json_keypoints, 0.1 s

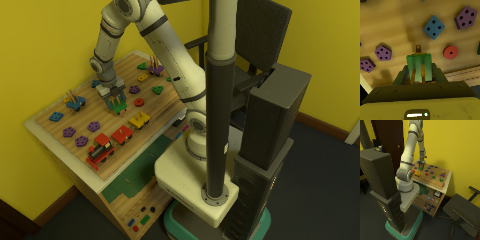R 516 59 857, 1 1 -100, -20 -98 -1, 59. Base. Camera -268 459 1620, 47 -48 -74, -77 -63 -9
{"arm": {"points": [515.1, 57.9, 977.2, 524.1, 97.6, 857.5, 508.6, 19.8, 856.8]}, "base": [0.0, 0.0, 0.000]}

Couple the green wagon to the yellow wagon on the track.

{"arm": {"points": [487.2, 30.7, 1000.2, 504.8, 61.1, 880.3, 469.7, 0.8, 880.1]}, "base": [0.1, 0.0, 0.000]}
